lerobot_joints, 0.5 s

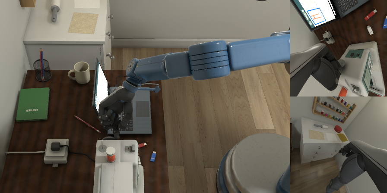R joints 64 -1 -40 82 17 -104 41, 854 71 1192, 0 0 -100, 100 0 0, 136, tips 21 -16 175, 30 148 177, 6 149 178, -18 150 173, -40 147 146. L joints -33 112 -7 103 56 -69 18, 457 845 1006, -58 72 -38, -72 -23 66, 0, tips 30 -63 114, 25 -63 175, 9 -62 105, -14 -57 94, -32 -55 85. Torso joints 466. Camera -228 1458 2286, 44 -50 -75, -73 -69 3
{"right_j1.pos": 64.5, "right_j2.pos": -0.6, "right_j3.pos": -40.1, "right_j4.pos": 82.4, "right_j5.pos": 17.3, "right_j6.pos": -103.7, "right_j7.pos": 41.2, "right_grip.pos": 100, "right_thumb_x.pos": 21.2, "right_thumb_y.pos": -15.5, "right_thumb_z.pos": 175.3, "right_index_x.pos": 29.9, "right_index_y.pos": 148.4, "right_index_z.pos": 177.0, "right_middle_x.pos": 5.6, "right_middle_y.pos": 149.1, "right_middle_z.pos": 178.0, "right_ring_x.pos": -17.8, "right_ring_y.pos": 149.7, "right_ring_z.pos": 172.7, "right_little_x.pos": -39.9, "right_little_y.pos": 147.0, "right_little_z.pos": 145.9, "left_j1.pos": -32.9, "left_j2.pos": 112.3, "left_j3.pos": -7.2, "left_j4.pos": 102.7, "left_j5.pos": 56.1, "left_j6.pos": -69.5, "left_j7.pos": 17.6, "left_grip.pos": 0, "left_thumb_x.pos": 29.8, "left_thumb_y.pos": -62.6, "left_thumb_z.pos": 113.9, "left_index_x.pos": 25.2, "left_index_y.pos": -63.3, "left_index_z.pos": 175.2, "left_middle_x.pos": 8.8, "left_middle_y.pos": -61.6, "left_middle_z.pos": 105.5, "left_ring_x.pos": -14.5, "left_ring_y.pos": -57.2, "left_ring_z.pos": 93.6, "left_little_x.pos": -31.9, "left_little_y.pos": -55.4, "left_little_z.pos": 84.7, "t1.pos": 466.5}

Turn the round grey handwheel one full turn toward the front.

{"right_j1.pos": 64.4, "right_j2.pos": -0.6, "right_j3.pos": -40.1, "right_j4.pos": 82.3, "right_j5.pos": 17.3, "right_j6.pos": -103.5, "right_j7.pos": 41.1, "right_grip.pos": 100, "right_thumb_x.pos": 21.2, "right_thumb_y.pos": -15.5, "right_thumb_z.pos": 175.3, "right_index_x.pos": 30.0, "right_index_y.pos": 148.4, "right_index_z.pos": 177.0, "right_middle_x.pos": 5.6, "right_middle_y.pos": 149.1, "right_middle_z.pos": 178.0, "right_ring_x.pos": -17.8, "right_ring_y.pos": 149.7, "right_ring_z.pos": 172.7, "right_little_x.pos": -39.9, "right_little_y.pos": 147.0, "right_little_z.pos": 145.9, "left_j1.pos": -34.9, "left_j2.pos": 114.2, "left_j3.pos": -4.1, "left_j4.pos": 96.4, "left_j5.pos": 60.8, "left_j6.pos": -67.8, "left_j7.pos": 11.7, "left_grip.pos": 0, "left_thumb_x.pos": 29.8, "left_thumb_y.pos": -62.7, "left_thumb_z.pos": 113.9, "left_index_x.pos": 24.2, "left_index_y.pos": -68.3, "left_index_z.pos": 177.2, "left_middle_x.pos": 8.8, "left_middle_y.pos": -61.5, "left_middle_z.pos": 106.0, "left_ring_x.pos": -14.5, "left_ring_y.pos": -57.2, "left_ring_z.pos": 93.5, "left_little_x.pos": -32.0, "left_little_y.pos": -55.4, "left_little_z.pos": 84.6, "t1.pos": 467.7}
